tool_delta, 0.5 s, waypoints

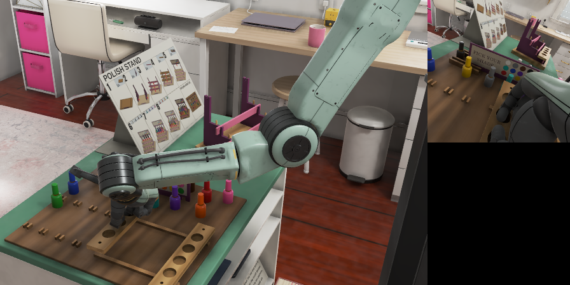R -195 737 955, -25 96 12, 43 0 90, 1, tips 22 41 128, 24 69 131, 8 53 80, -13 49 72. Base. Camera 803, 1 48 88, 100 -2 0

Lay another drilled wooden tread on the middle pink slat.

R501591443500499501499t501507497i501493496m500501496r500503496 B500500500
